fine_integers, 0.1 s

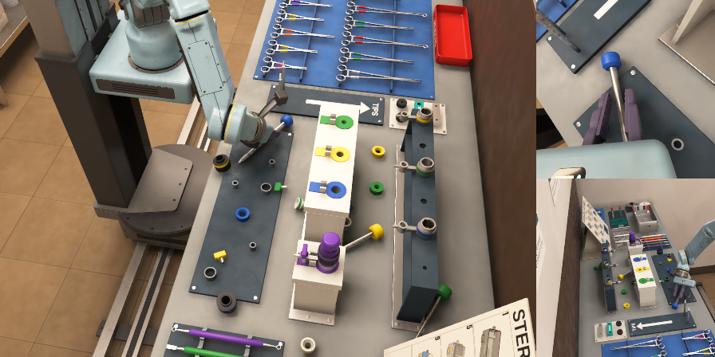R 452 -292 29, 40 60 -69, 83 -55 0, 20. Base. Camera 596 -1146 917, -11 62 -77, 98 18 0
45239,-29170,2926,-22801,-12214,-9801,1982,0,0,0

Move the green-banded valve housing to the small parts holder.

46695,-31606,4857,-24553,-10198,-10413,1981,1,-24,0
